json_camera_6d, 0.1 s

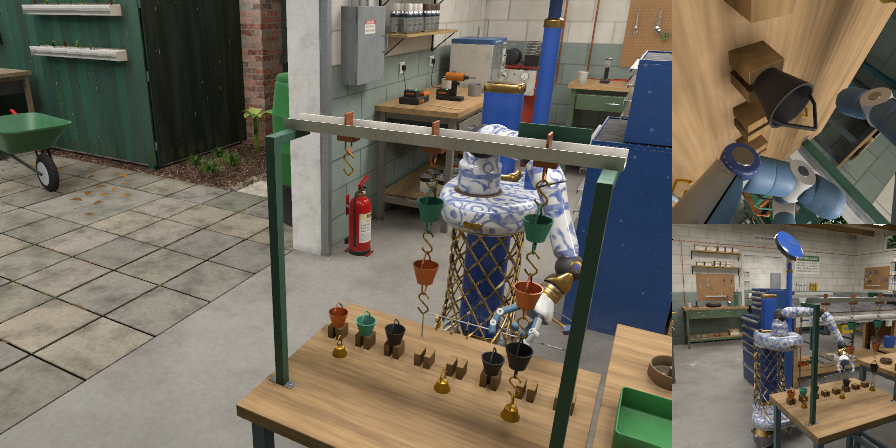R 442 300 1422, -66 75 -11, -56 -58 -59, 68, tips 0 28 102, 42 24 147, -42 24 147. Base. Camera 910, 0 -93 -37
{"arm": {"position": [0.442, 0.300, 1.422], "rotation": [0.507, 0.326, -0.798, -0.559, -0.580, -0.592], "gripper": 0.068, "thumb": [0.000, 0.028, 0.102], "index": [0.042, 0.024, 0.147], "middle": [-0.042, 0.024, 0.147]}, "base": [0.000, 0.000, 0.000]}

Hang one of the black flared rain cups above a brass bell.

{"arm": {"position": [0.439, 0.305, 1.422], "rotation": [0.510, 0.325, -0.797, -0.559, -0.579, -0.593], "gripper": 0.068, "thumb": [0.000, 0.028, 0.102], "index": [0.043, 0.024, 0.147], "middle": [-0.042, 0.024, 0.147]}, "base": [0.000, 0.000, 0.000]}
